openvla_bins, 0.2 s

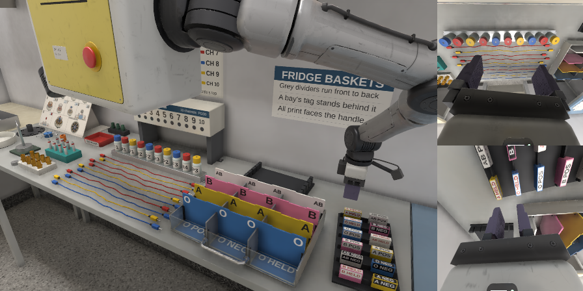R 393 138 855, 1 91 41, -44 37 -81, 27. L -254 -197 1161, 9 90 42, 75 21 -62, 94. Base. Camera 609, -1 -91 -41

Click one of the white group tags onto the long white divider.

165 133 125 130 124 127 72 128 128 128 128 128 128 255 128 128 128
